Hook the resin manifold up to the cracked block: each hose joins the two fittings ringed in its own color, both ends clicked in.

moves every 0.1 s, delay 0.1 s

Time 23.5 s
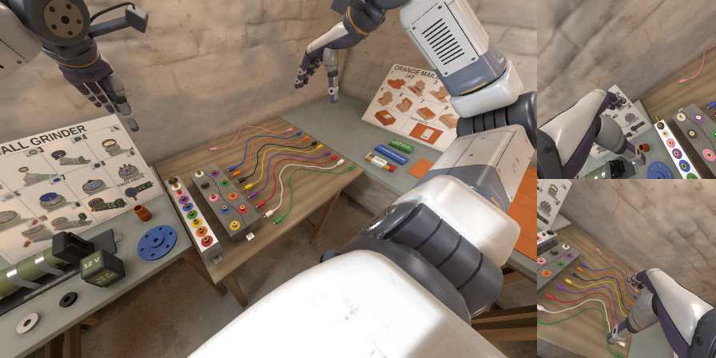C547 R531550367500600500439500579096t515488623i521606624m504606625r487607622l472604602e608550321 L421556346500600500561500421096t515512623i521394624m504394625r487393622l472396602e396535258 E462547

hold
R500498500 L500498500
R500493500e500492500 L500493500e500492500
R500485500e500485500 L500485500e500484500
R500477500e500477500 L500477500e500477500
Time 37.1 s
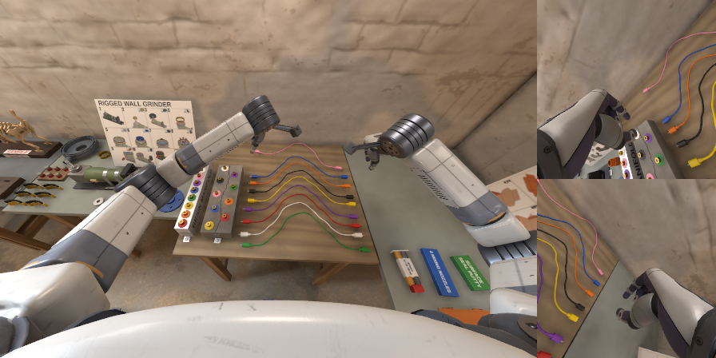C552 R585612351530596501504498600011t515528624i515565625m506543574r490540566l479539560e624596270 L488612371471596503496501400011t515472625i515435626m506457575r490460566l479461559e430593311 E500552

hold
R500502500 L500503497
R500507500500500498500 L499507493500500502500
R499520501500501494500 L500520487501500506500
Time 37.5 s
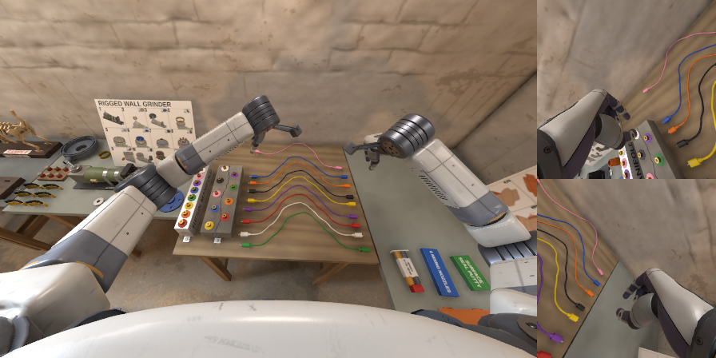C552 R586613351530595501504498600011t515528624i515565625m506543574r490540566l479539560e624597270 L488614370470595503496501400011t515472625i515435626m506457575r490460566l479461559e429593310 E500552

R499533501499501489500 L500533484501501511500
R498545501499502487500 L501545483501501513500
R499550501499502487500 L501549485501501513500
R498552501499501488500 L501553485500501512500
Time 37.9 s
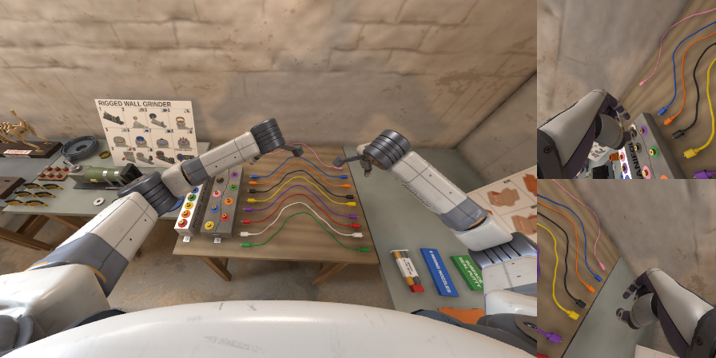C552 R586629351545589498506499600011t515528624i515565625m506543574r490540566l479539560e620602270 L487629364455589505494502400011t515472625i515435626m506457575r490460566l479461559e431600307 E500552

R499551501499501488500 L501552486500501512500e509515491
R498549501500501489500 L501549489501501511500e511513493
R499546500500501489500 L501545493501501511500
R499538500500501491500 L501537497501501509500
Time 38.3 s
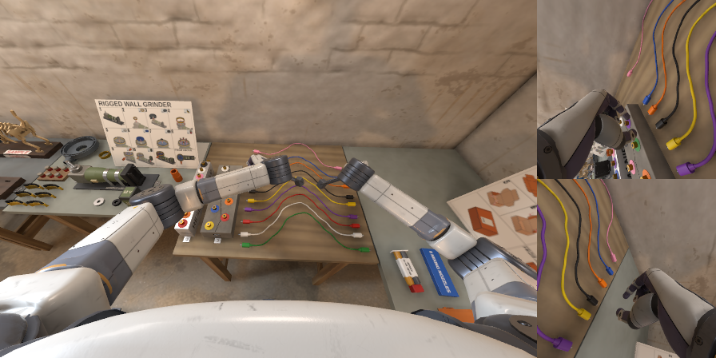C552 R586646352557582497508499600011t515528624i515565625m506543574r490540566l479539560e614610270 L487646360443582506493502400011t515472625i515435626m506457575r490460566l479461559e435606304 E500552

R499531500500501492500 L501530499500501508500
R499520500500500495500 L501520500
R499512500 L500513499500500502500
R499505500500500500500
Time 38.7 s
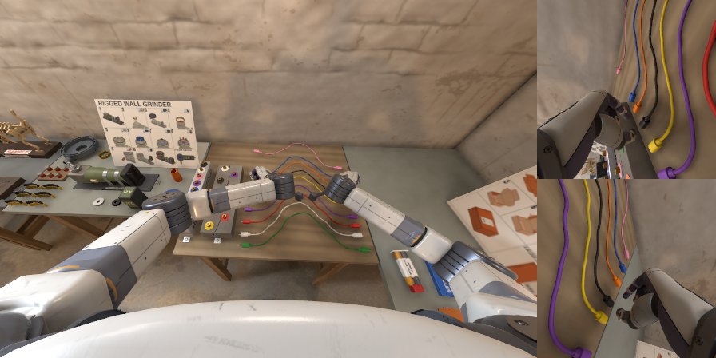C552 R586657352564577496508498600011t515528624i515565625m506543574r490540566l479539560e610613269 L487657359436577506492501400011t515472625i515435626m506457575r490460566l479461559e439609302 E500552

R500502500 L500502500
hold
hold
hold
R500502500 L500502501
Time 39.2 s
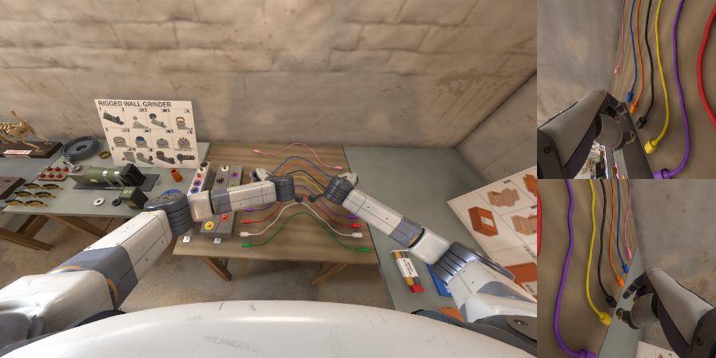C552 R586658352564577496508498600011t515528624i515565625m506543574r490540566l479539560e610613269 L487658359436576507492502400011t515472625i515435626m506457575r490460566l479461559e439609302 E500552

R500504501 L499504501
R500507501500499500500 L499507501
R500509501e501499501 L500509501
R500511500 L500511501
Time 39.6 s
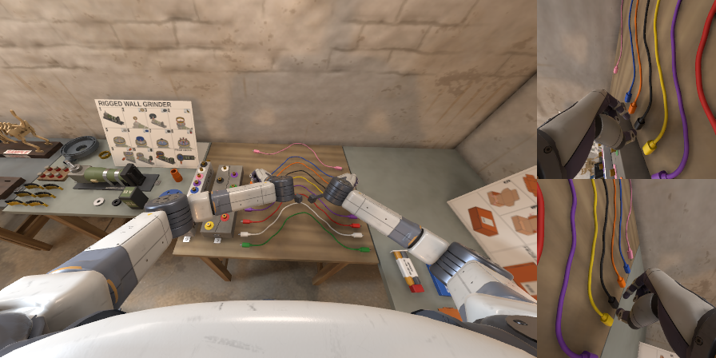C552 R586661352564577497507498600011t515528624i515565625m506543574r490540566l479539560e610614269 L487661360436576507492502400011t515472625i515435626m506457575r490460566l479461559e439609302 E500552

R501511500 L500511500
R500511500 L500510500
R500509500 L500509500
R500506500 L500506500
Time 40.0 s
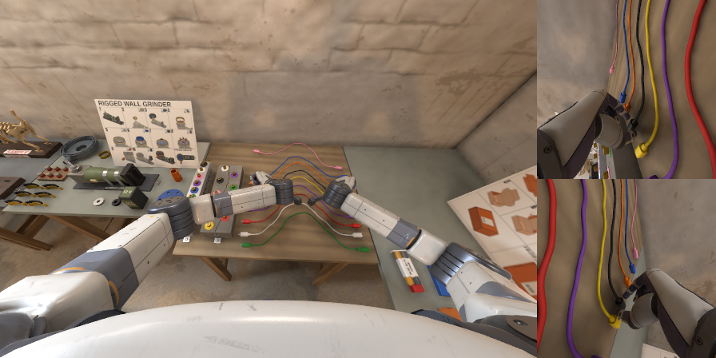C552 R586665352564577497507498600010t515528624i515565625m506543574r490540566l479539560e609614269 L487665360436576506492502400011t515472625i515435626m506457575r490460566l479461559e440611301 E500552

R500503500 L500504500
R500501500
hold
Rt500505500i500496500 Lt500494500i500505500
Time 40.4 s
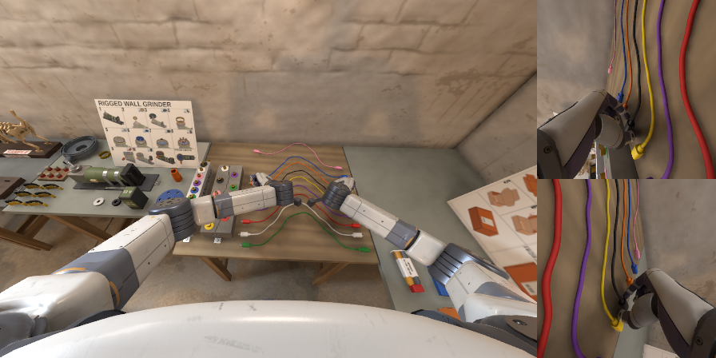C552 R586665352564577497507498600010t515528624i515565625m506543574r490540566l479539560e609615269 L487665360436576507492502400011t515472624i515435626m506457575r490460566l479461559e440611300 E500552

hold
Rt500505500i500495500 Li500506500
Rt500504500i501495500 Lt500495500i500506500
Rt500504500i501495500 Lt501497499i501504499
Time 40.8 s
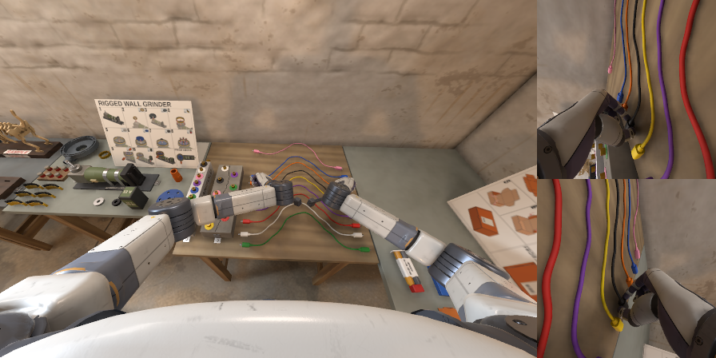C552 R586665352564577497507498600004t515533625i516560626m506543574r490540566l479539560e609615269 L487665360436576507492502400004t514467625i515440626m506457574r490460566l479461559e440611300 E500552

Rt500503499i500496499 Lt501492497i501508497m500500498r500500498l500500499
Rt501508497i501492497m500500498r500500498l500500498 Lt502489496i502511496m500500497r500500497l500500497
Rt501514495i502487495m500500497r500500497l501500497 Lt501493498i501506498
Rm500500497 Lm500500497r500500497
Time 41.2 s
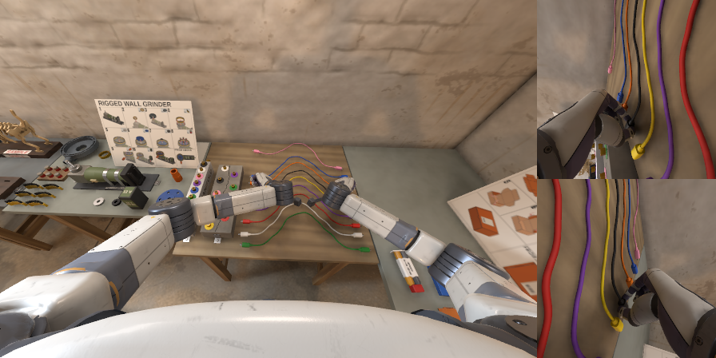C552 R586665352564577497507498600002t515534624i516559625m506544573r490540564l479539558e609615269 L487665360436576507492502400003t515466624i516441626m506456572r490460564l479461557e440611300 E500552

Rt501515495i502487495m500500497r500500497l501501497 Lm500500497r500500497l501499498
Rm500500497r500500497 Lm500500497l501499498
Rm500500497l500500498 Lm500500497r500500497l500499498
Rt502514496m500500497r500500497l500500498
Lm500500497r500499498l500499498
R500495500500500501500t502517494i503484494m500500497r500501497l500501498 L500494500500500499500t501492498i501507498m500500497r500499498
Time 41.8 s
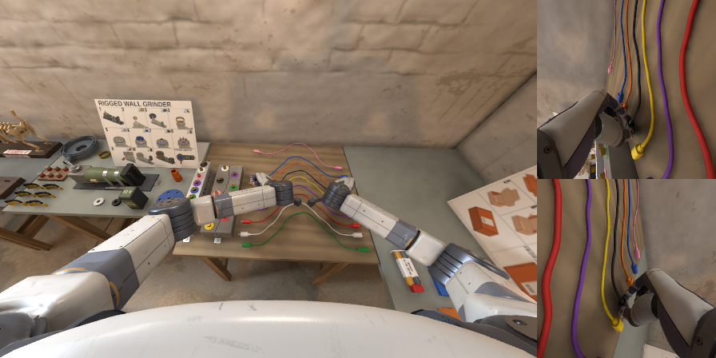C552 R586665352564577497507498600002t515534624i516559625m506544568r490540559l479540554e609615269 L487665360436576507492502400003t515467624i516441626m506456567r490460560l479460554e440611300 E500552

R500485500500500502500t502518494i503483494m500500497l500501498 L500484500500500497500l500499498e492493504
R501471500500500506500m500500497r500501498l500501498 L499471500500500493500i501508497m500499498r499499498e484490506
R501460500501500512500m500500497r500501498l500501498 L498460500499500488500m500499498e477488506
R498454500501499517500i503482493m500501498 L495455501498500484500l500500499e471490503
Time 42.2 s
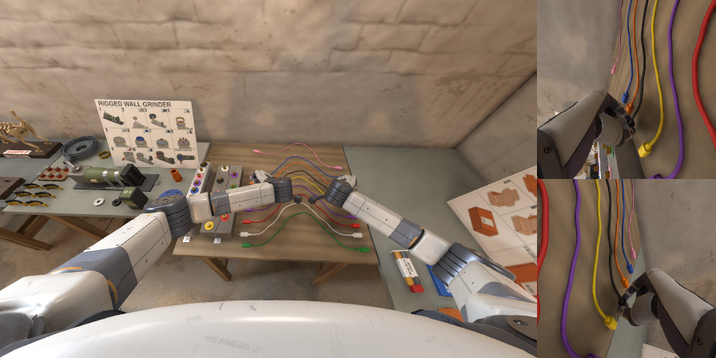C552 R586656352557582497508498600001t515535624i516559625m506544564r490541557l478541552e613611268 L487656359443582506492502400003t515466624i516441625m506455564r490458557l478459552e435608302 E500552

R491452501501499519500 L492452503499499481500t501491497i501508497r500499499e468489501
R482453502500499520500m500501499r499502499 L488454504499499480500t501489497i501510497m500500499e466490499
R473454504500500521500 L484455506498500479500t501492498i501507498r500499499e465489497
R465457504500500520500 L480458508498500480500r500499499
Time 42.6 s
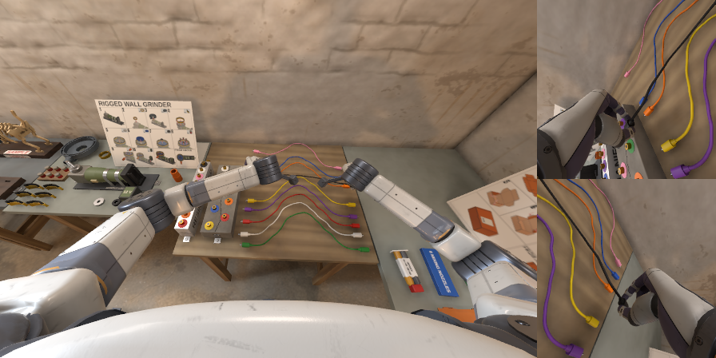C552 R580640353537593499507499600002t515535624i517559626m506545563r490542556l478542551e617606270 L484640361464593505493502400003t515466624i516441625m507455563r490458557l478459551e421604302 E500552

R458461505501500518500 L478461509499500482500i501508498
R452468505501500517500 L476467509499499483500
R449474505501500516500 L474474510499500484500
R446481506500500516500 L473482512498500484500
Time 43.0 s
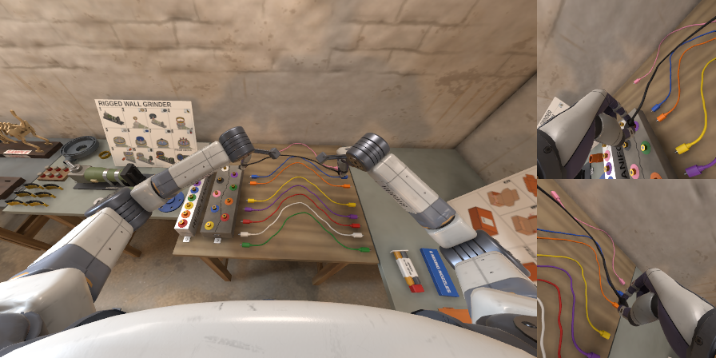C552 R562625355512599500507499600002t515535624i517559626m506545563r489543556l478542551e610608278 L477625364488599503494502400003t515466624i516440626m507455563r490457556l478459551e409601298 E500552

R444488506500499516500 L472489512499500485500
R444494506501499516500 L472494511499500485500
R443498506501500516500e468512513 L472497511499500484500
R443500506501500515500 L472499511499500484500
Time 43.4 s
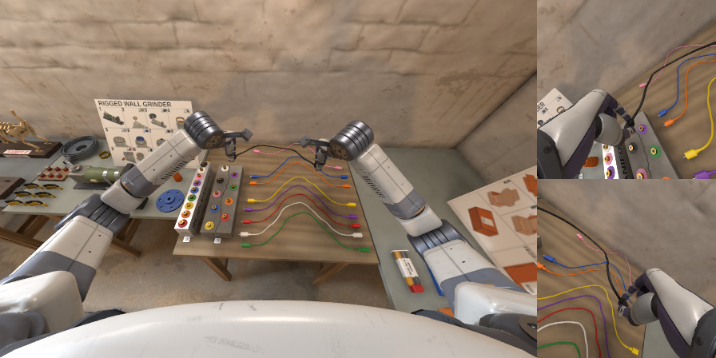C552 R536621357488599501506500600002t515535624i517559626m506545563r489543556l478542551e596613285 L465621369512599501494502400003t515466624i516440626m507455563r490457556l478459551e399601291 E500552

R443500506501500515500 L472501512499499484500
R442501506501499516500t503517494 L472501512499499484500
R443501506501500516500 L472502511499500485500
R443501506501500516500 L471501511499500485500e485498485
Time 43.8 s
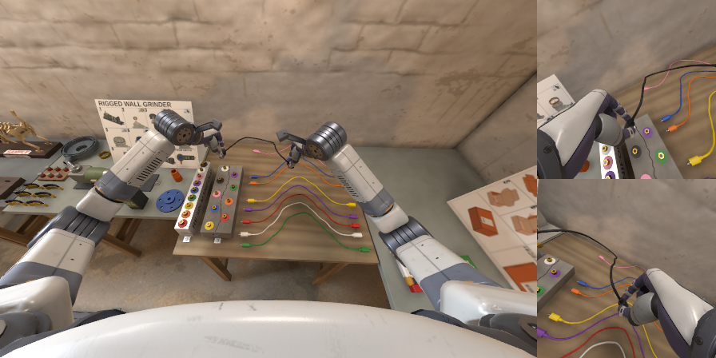C552 R513621360467594502506500600002t516535624i517559626m506545563r489543556l478542551e582618288 L455621374533594499495501400003t515466624i516440626m507455563r490457556l478459551e392601285 E500552

R443501506501500516500e466509503 L472501511499500484500e487498487
R443501506501499516500e477500508 L472501512499499484500
R443501506501499516500e487492513 L472502512499499485500
R443503506501500516500e490489515 L473503512499500484500
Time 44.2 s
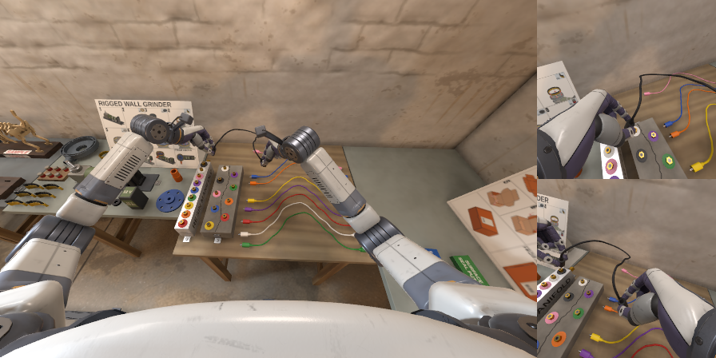C552 R492621362450586502505500600002t516535624i517559626m506545563r489543556l478542551e572619291 L446621378550586498495500400003t515466624i516440626m507455563r490457556l478459551e388601281 E500552

R444506506501500517500e481496508 L473505511499500484500
R443511506501500517500e470506498 L473509511499499483500
R444516505501500517500e464512491 L473513511500499483500
R449524504501500514500 L476519510500500486500
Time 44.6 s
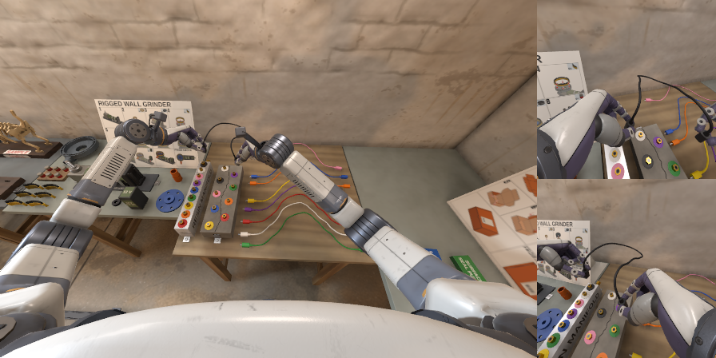C552 R465624365430571503504501600002t516535624i517559626m506545563r489543556l478542551e561619292 L434624383571571497496500400003t515466624i516440626m507455563r490457556l478459551e389604279 E500552

R457528505501500510500 L480522509500500491500
R470531504 L487524506499500496500t501491498i502509497
R484531502e488504494 L493524503t501490497i502511496
R495528500e500501498 L498520501500500500500t501492498i502508497
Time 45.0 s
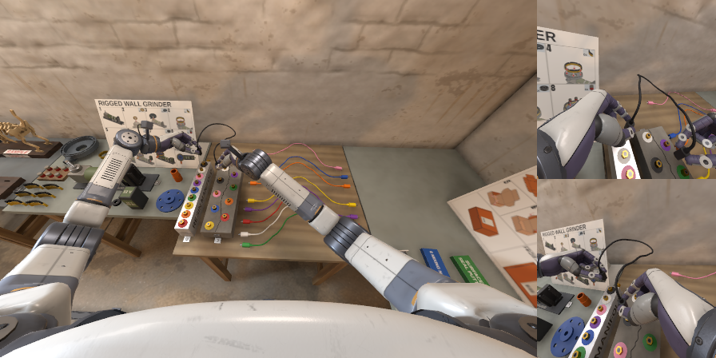C552 R452634366424565503504500600002t516535624i517559626m506545563r489543556l478542551e552622289 L429631385576564497496500400003t515466624i516441626m507455563r490457556l478459551e393606281 E500552

R500520500e506499501 L500515500i501508497
R502513501e505499502 L501510500
R501508501e503500500 L500506500
L500503500
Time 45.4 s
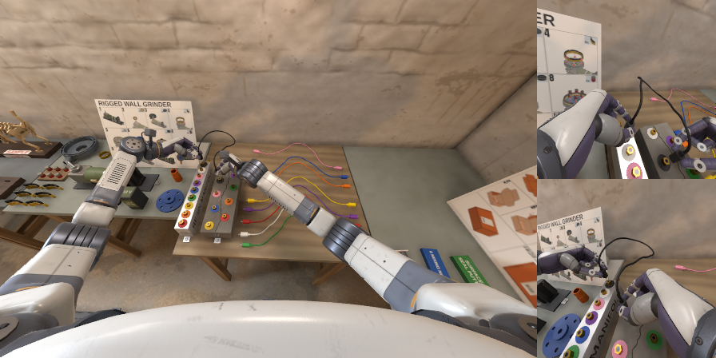C552 R452642367424565503504500600002t516535624i517559626m506545563r489543556l478542551e553622289 L428637386576564497496500400003t515466624i516441625m507455563r490457556l478459551e395607281 E500552

R500500500500500501500
hold
R501500500
hold
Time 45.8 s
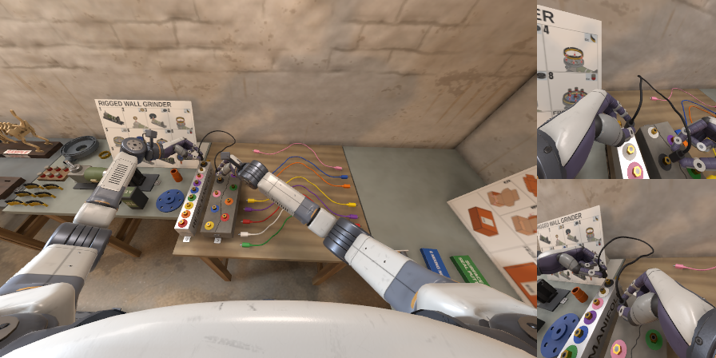C552 R452642367423564503504500600002t516535624i517559626m506545563r489543556l478542551e553622289 L428637386576565497496500400003t515466624i516441625m507455563r490457556l478459551e395608281 E500552

R500501500500500499500t504519493i503481492 L500500500500500499500
R499503499502500498500t504520493i503480492 L500502500498500497500t501491497i501509497
R499504499503500497500i502480491 L500504499497500495500
R500505499i500479491 L500504500
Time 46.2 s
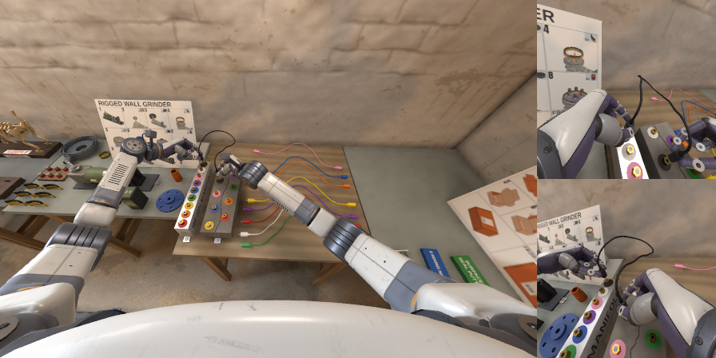C552 R452643366424565504504499600002t517535624i520559626m506545563r489543556l478542551e553622289 L429638386578563496496499400003t515466624i516441625m507455563r490457556l478459551e396608282 E500552

R501505500501500499500 L500504500499500498500
R500505500 L500504500
R500506500t502521492i504481492 L500505500
R500505500 L500505500
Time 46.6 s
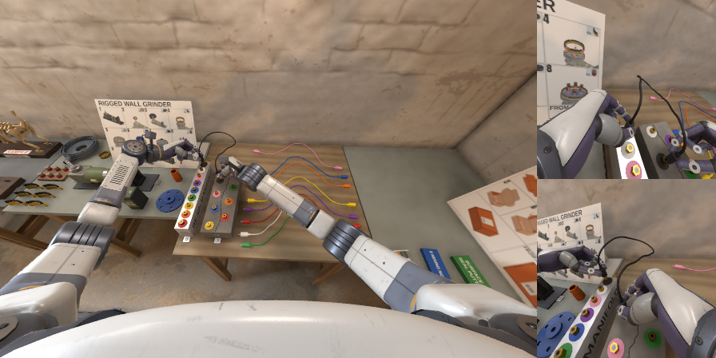C552 R452645366425566505504497600002t518534624i516558625m506545562r489543556l478542551e552622288 L428639385580560495496497400003t515466624i516441625m507455563r490457556l478459551e397608282 E500552

R500504500 L500504500
Rt501520492i500479491 Lt501490497i502510497
Lt501488496i502512496
Lt501486495i502514495
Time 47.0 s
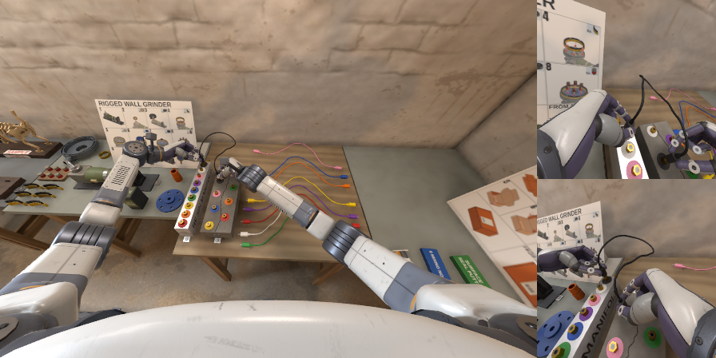C552 R452645367425566505504497600002t517535624i516559625m506545562r489543556l478542551e552623288 L428640386580560495496498400003t515466624i516441625m507455563r490457556l478459551e397608283 E500552

Ri504481492 Lt502484495i503517494
Lt502482494i503519493
Lt502480493i503520492
hold
